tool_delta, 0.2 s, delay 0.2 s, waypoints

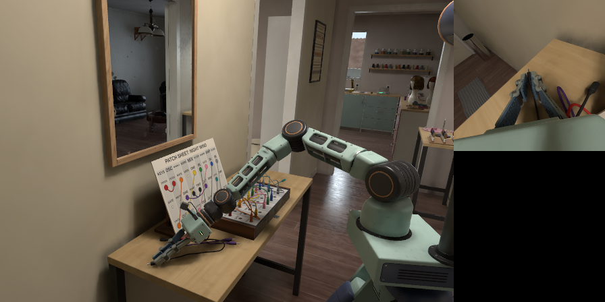R -197 628 905, -74 58 -35, -43 0 90, 11. Base. Camera 1450, 1 28 96, 100 -3 0

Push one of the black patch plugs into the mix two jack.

R540487453500500500490 B500499500
